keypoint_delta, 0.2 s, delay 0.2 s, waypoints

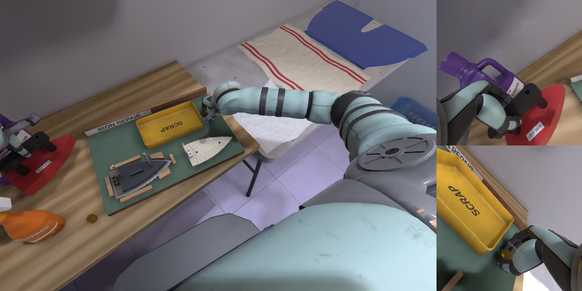R -12 587 470, 0 100 0, -47 0 88, 16, tips 14 25 104, 18 54 105, 4 53 105. L -475 471 256, 0 100 -1, 85 -1 -52, 23, tips 12 -21 104, 17 -56 105, 3 -56 105. Base. Camera 619, 3 86 51, 100 -3 0

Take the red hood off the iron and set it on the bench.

R501500500493499512506499488t502512496i499490497m500498499 L503541499487501509511500494t501486496i500511497m500505498 B500500500
